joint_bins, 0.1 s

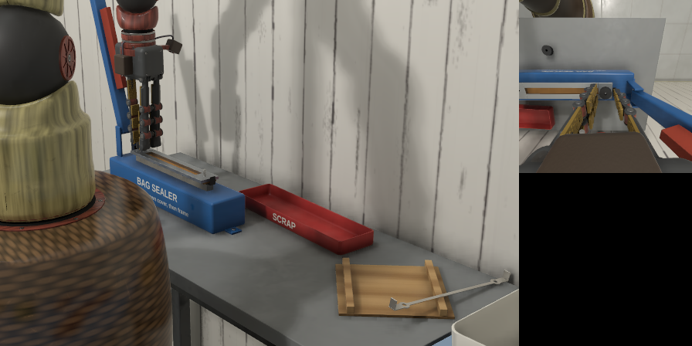R joints -50 20 30 92 0 37 -140, 392 434 112, 0 0 -100, -17 98 0, 34. Torso joints 247. Camera -273 -989 576, 52 79 -33, 84 -55 0

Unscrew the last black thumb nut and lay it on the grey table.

128 128 128 128 128 128 167 65 128
